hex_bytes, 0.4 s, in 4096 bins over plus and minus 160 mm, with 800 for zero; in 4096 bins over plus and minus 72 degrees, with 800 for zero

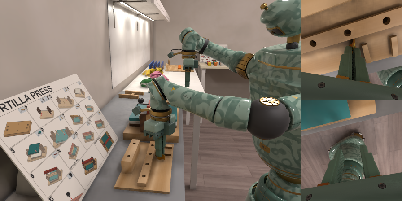R 173 218 1003, -1 100 -1, 14 1 99, 30. L 28 365 627, 0 100 0, 63 0 78, 3. Base. Camera 397, 0 29 96, 100 1 0

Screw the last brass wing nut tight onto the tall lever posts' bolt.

800800800800800800BAE8067FA74A7FF7FF7F1FFF800800800
